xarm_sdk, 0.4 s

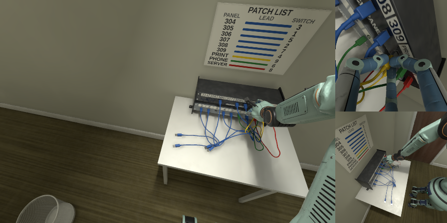R 611 -116 174, 73 -7 -68, 32 -84 44, 6, tips 0 -13 145, 5 2 141, -12 8 146. Base. Camera 47 227 758, 61 13 -79, 21 -98 0
arm.set_servo_cartesian([610.7, -116.2, 173.6, 147.1, -36.3, 42.0])
arm.set_gripper_position(36)
arm.move_thumb(0.0, -13.3, 145.2)
arm.move_index(4.6, 2.2, 141.0)
arm.move_middle(-12.5, 7.8, 145.9)
base.move(0.0, 0.0, 0.0)

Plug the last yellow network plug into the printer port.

arm.set_servo_cartesian([609.8, -117.3, 174.3, 149.4, -40.4, 41.6])
arm.set_gripper_position(0)
arm.move_thumb(-1.0, -2.5, 139.3)
arm.move_index(3.9, 1.5, 140.3)
arm.move_middle(-1.0, -3.9, 137.6)
base.move(0.2, -0.1, 0.0)
